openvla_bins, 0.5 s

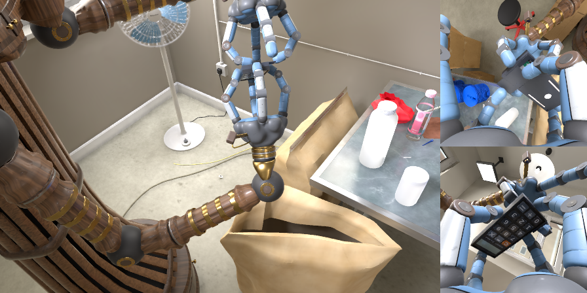R 84 -179 797, -13 -99 -10, 99 -13 -2, 55, tips 0 -39 177, 58 1 178, 0 35 179, -96 1 180. L 102 -192 766, 14 99 9, -99 14 1, 45, tips 0 33 162, 129 0 170, 0 -32 163, -129 0 170. Camera 933, -11 -71 -69

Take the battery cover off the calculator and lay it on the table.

128 128 128 128 128 128 52 128 128 128 128 128 128 128 128 128 128 128 128 128 130 128 132 127 137 63 128 131 130 128 128 128 128 125 129 128 128 128
